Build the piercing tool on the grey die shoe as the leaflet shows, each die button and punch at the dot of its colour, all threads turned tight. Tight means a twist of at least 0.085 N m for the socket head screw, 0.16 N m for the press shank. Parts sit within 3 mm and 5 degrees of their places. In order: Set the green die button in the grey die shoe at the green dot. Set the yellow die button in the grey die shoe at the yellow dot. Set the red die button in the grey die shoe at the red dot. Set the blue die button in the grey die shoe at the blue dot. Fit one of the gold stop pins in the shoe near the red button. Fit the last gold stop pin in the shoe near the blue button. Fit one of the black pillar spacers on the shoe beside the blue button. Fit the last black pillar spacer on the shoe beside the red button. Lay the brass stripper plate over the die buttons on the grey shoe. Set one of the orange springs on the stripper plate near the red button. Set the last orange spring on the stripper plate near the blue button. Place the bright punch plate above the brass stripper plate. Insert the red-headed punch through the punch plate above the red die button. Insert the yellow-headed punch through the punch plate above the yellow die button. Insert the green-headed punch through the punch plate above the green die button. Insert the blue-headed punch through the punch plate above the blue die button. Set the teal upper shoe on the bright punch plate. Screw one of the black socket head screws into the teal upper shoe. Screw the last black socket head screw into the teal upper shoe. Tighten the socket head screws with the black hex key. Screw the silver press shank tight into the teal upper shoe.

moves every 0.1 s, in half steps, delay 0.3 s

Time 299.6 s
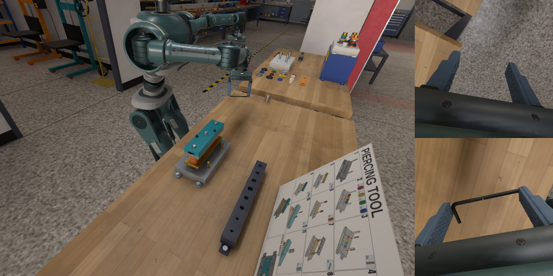C537 R547614497505594465401500488093e520552445 L544589574500600500402500520065e498548633

R524466478485428490500e491456462
R524464478485430485500e487452455
R525462480487430480500
R525460480486432474500
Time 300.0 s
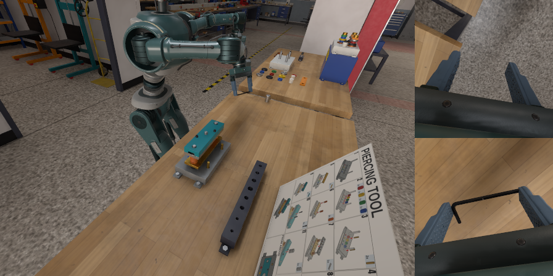C537 R551607493528589465421501439093e519544439 L544589574500600500402500520065e498548633

R527456479487438468500
R528456480490444460500
R528456480492448452500
R526456481497454445500
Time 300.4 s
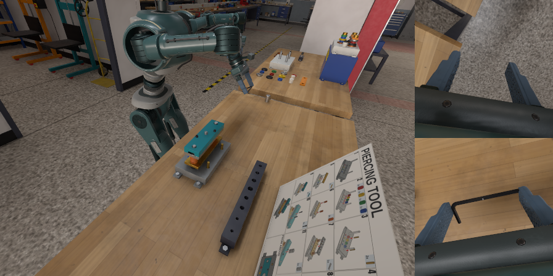C537 R557599488557579478463501407093e516535428 L544589574500600500402500520065e498547633

R525458484502464440500
R522464486504474436500
R517470489506482435500
R510480493506488444500
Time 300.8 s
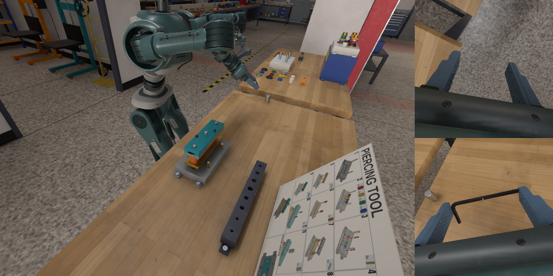C537 R563589484585552502502501400093e508531413 L544589574500600500402500520065e498547633

R504490495506494460500
R502496499504498478500
hold
hold
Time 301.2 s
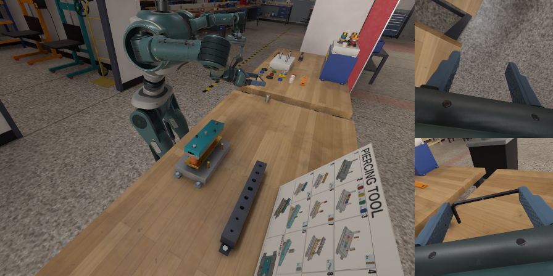C537 R567583481598510516516500401093e506541405 L544589574500600500402500520065e498547633

hold
B500500497
B500499490
B500498479
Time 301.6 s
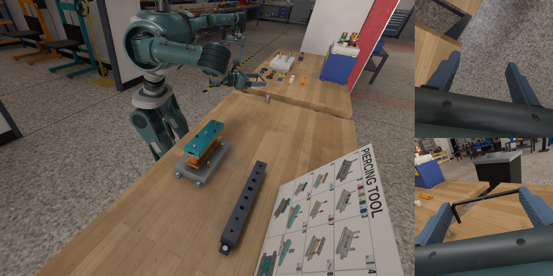C537 R567582481599500517517500401093e506545405 L544589574500600500402500520065e498547633

B500496467
B501495456
B501494446
B501494439
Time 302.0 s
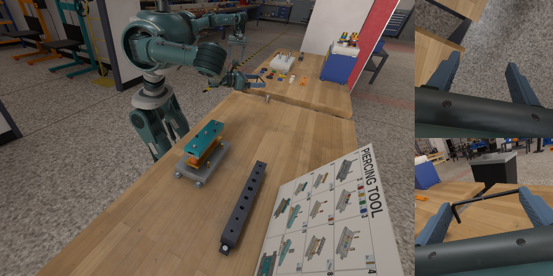C537 R566582475599500513513500401093e503545403 L547589570500600500403500524065e502547631

B500493432
B500493427
B500492423
B501492421
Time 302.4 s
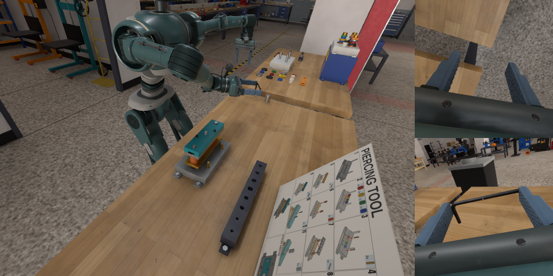C537 R558582452600500496496500400093e486545392 L555589549500600500408500540065e520547617

B501492421
B500492423
B500492428
B500493434
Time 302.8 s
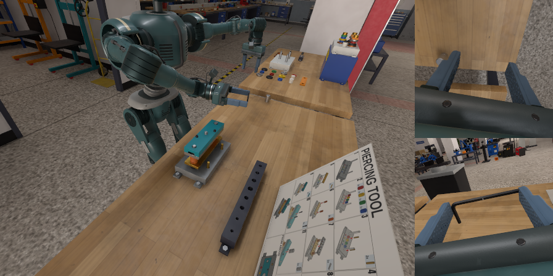C537 R541582423596500473473500404093e458545382 L561589518500600500420500560065e542547594

B501494439
B501495447
B501495456
B500496467
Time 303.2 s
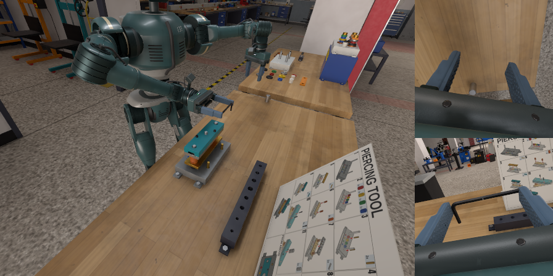C537 R520582401588500453453500412093e429545379 L559589489500600501435500576065e557547567

B500498478
B500499489
hold
hold
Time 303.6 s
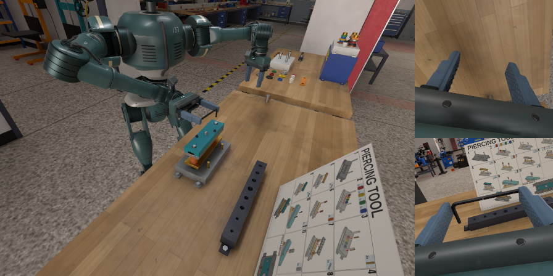C537 R506582391582500443443500418093e411545380 L556589473500600500445500583065e564547548

hold
hold
R501514502
R504530503
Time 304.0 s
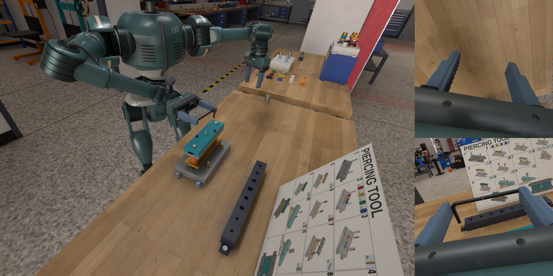C537 R505582390581500442442500419093e409545380 L556589472500600500445500584065e565547546

R505542504
R505548504500498500500
R502542504e503536501
R501532502498498501500e494542501
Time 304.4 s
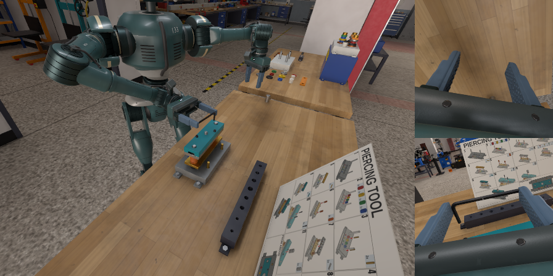C537 R506586390581500442442500419093e410547380 L556589472500600500446500584065e565547546

R500518500
hold
hold
hold
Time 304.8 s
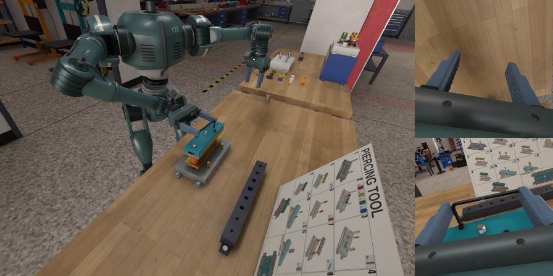C537 R506595391582500443443500418093e411555381 L556589472500600500446500584065e565547546

hold
R504500498502498499500
R509500495502496499500
R508500493501496497500
R505502497
R502504499
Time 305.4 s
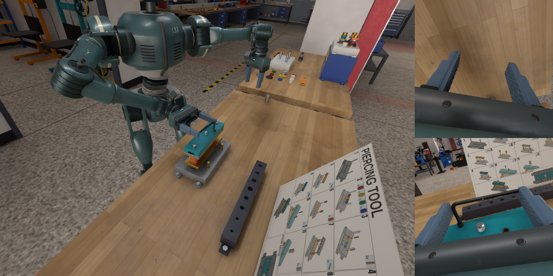C537 R506595391582500443443500418093e410556381 L556589472500600500445500584065e565547546

hold
R500502500
R498504501
hold
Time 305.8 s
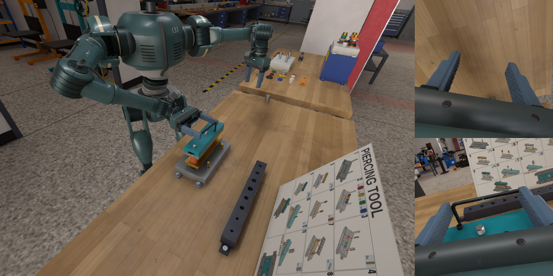C537 R508595390583499445445501417093e410556381 L556589472500600500446500584065e565547546

R500502500
R500502500
R500504500
R500504500
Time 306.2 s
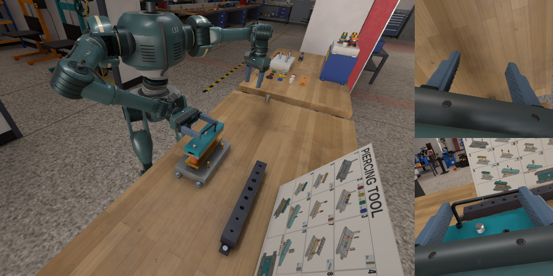C537 R507596390583499445445501417093e410557381 L556589472500600500446500584065e565547546

R500504500
R500500500
hold
hold
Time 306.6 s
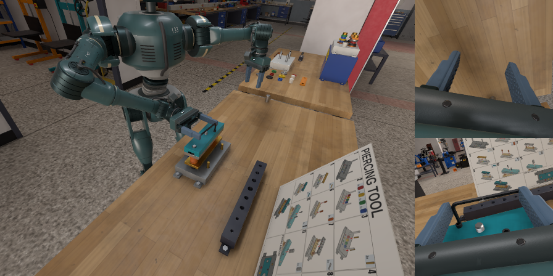C537 R507596390583499445445502417093e410557381 L556589472500600500446500584065e565547546

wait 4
R501500502498500501500
R501498502
R501498502
R502498504
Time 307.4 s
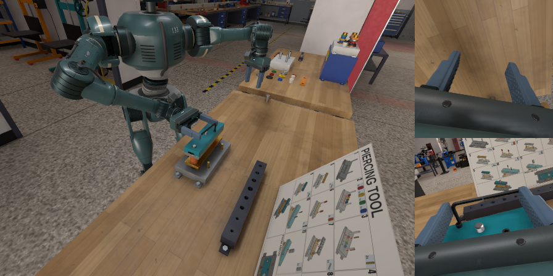C537 R507596390583499445445501417093e410557381 L556589472500600500446500584065e565547546

hold
R500502500
hold
R500502500
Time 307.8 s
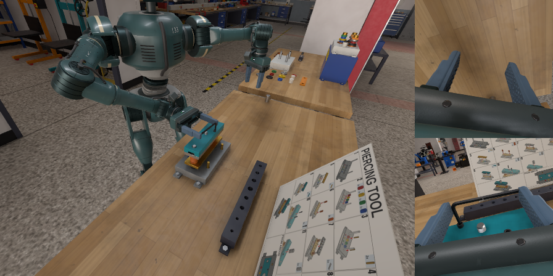C537 R508596390583499445445500417093e410557381 L556589472500600500446500584065e565547546

R500502500
R500504500
hold
R500506500499500503500
hold
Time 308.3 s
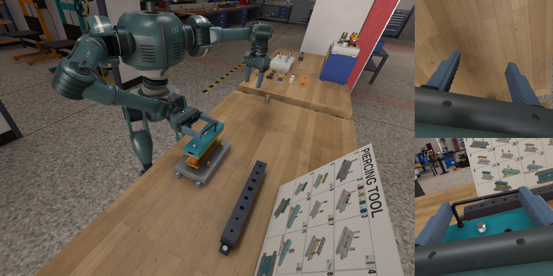C537 R508596390583499445445501417093e411557381 L556589472500600500446500584065e565547546

R500500500500500500500
R500500500501500502500
hold
hold
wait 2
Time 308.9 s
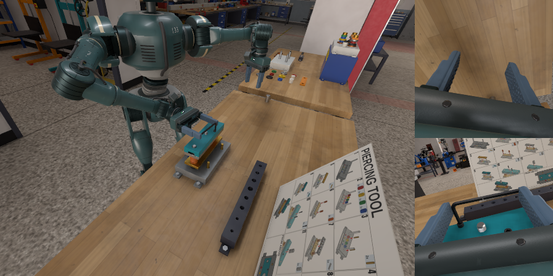C537 R508596390583499445445501417093e410557381 L556589472500600500446500584065e565547546

R500496500
R500490500
R500486500
R500488500
hold
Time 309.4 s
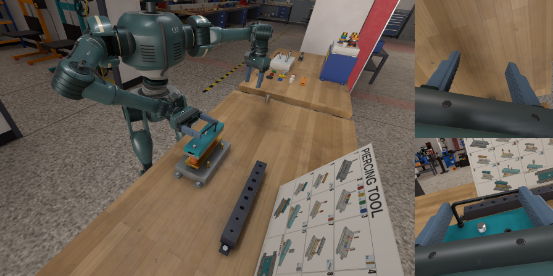C537 R508596390583499445445500417093e410557381 L556589472500600500446500584065e565547546

R500498500
hold
hold
R499502498500502500500
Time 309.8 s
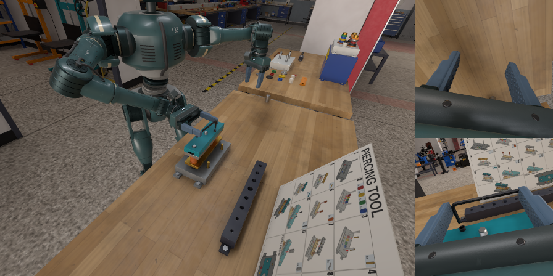C537 R508594391583499445445500417093e410556381 L556589472500600500446500584065e565547546

R496506497500510500500
R496508500500512500500
R497506499
R499504498
R500504500
R498504501
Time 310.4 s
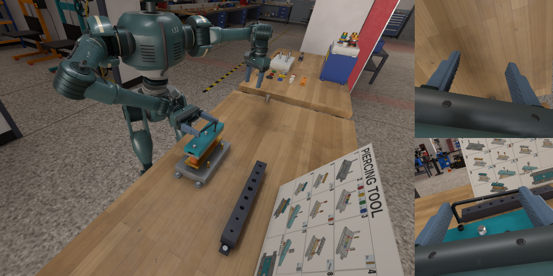C537 R507595390580499440440501420093e411558381 L556589472500600500446500584065e565547546

R501504502
hold
R500502500
R500502500
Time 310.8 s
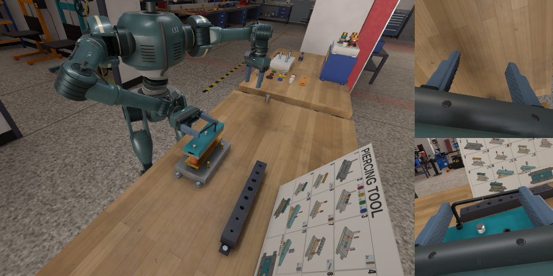C537 R507595390580499440440501420093e412558381 L556589472500600500446500584065e565547546

R500504500
hold
R500500500
hold
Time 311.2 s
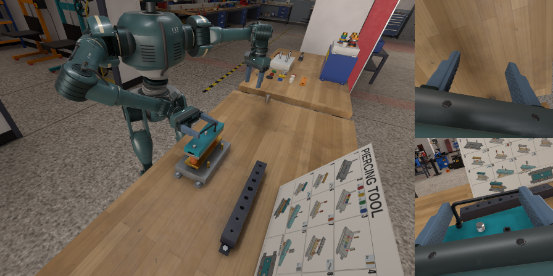C537 R507596390580499440440501420093e412559381 L556589472500600500446500584065e565547546

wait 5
R498500501
R499498503499502503500
R500498504
R502498504500502500500
R501500502
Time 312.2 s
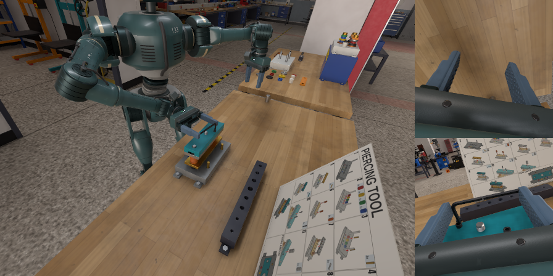C537 R507596390580499440440501420093e412559381 L556589472500600500446500584065e565547546

hold
R500502500
hold
R500502500
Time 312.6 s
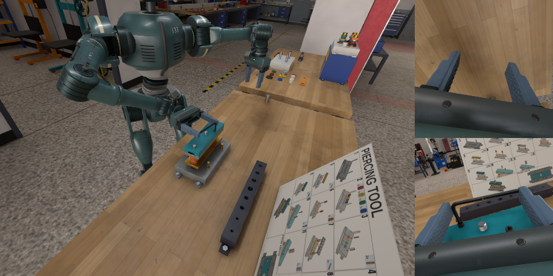C537 R507596391579500439439500421093e413559381 L556589472500600500446500584065e565547546

R500504500
hold
R500506500
hold
